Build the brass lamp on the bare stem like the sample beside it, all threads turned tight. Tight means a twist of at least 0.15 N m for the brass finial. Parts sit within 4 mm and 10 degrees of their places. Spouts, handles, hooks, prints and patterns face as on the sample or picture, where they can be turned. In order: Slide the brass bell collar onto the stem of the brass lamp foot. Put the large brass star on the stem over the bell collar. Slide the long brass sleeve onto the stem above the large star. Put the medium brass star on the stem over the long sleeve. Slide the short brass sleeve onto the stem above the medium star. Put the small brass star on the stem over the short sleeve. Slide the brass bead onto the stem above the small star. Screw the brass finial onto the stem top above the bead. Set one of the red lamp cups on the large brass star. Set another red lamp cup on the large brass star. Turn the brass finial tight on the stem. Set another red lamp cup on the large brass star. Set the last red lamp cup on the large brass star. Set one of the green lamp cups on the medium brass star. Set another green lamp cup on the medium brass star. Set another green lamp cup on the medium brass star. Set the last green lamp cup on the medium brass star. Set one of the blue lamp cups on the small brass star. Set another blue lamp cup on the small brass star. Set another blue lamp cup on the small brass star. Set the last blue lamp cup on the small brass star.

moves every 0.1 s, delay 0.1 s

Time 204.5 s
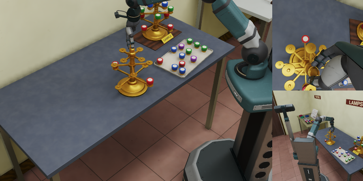C541 R494744613508580441487560579025t513527624i525564625m508571626e577660590

R502500499t500499500i500499500m500499500
Rt500498500i500502500m500502500
Rt500496500i500504500m500504500
Rt501489500i500512500m499510500
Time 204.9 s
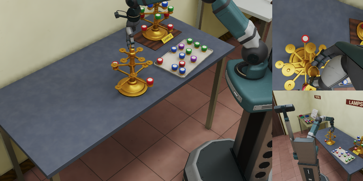C541 R494744613509580441488560579030t513525624i525566625m508572626e577660590

Rt502489500i500515500m499511500
Rt502492500i499514499m499504499
Rt501497500i499505500
Ri499499500
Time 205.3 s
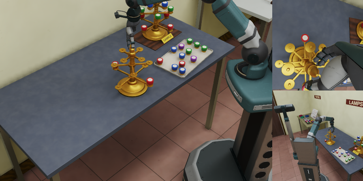C541 R495744613509580440488560579051t515515624i525581625m507580625e577660590

Rm500498500
R500497500t500501500
R500485500
R501474500
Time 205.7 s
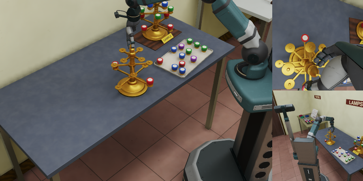C541 R495741613509580440488560579048t515515624i524579625m507578625e577660590

R507476504501499502500
R515485510502497504500
R527500517503495506500t501506500i499497500m500497500
R537513523504493507500t501500500i499500500m499500500
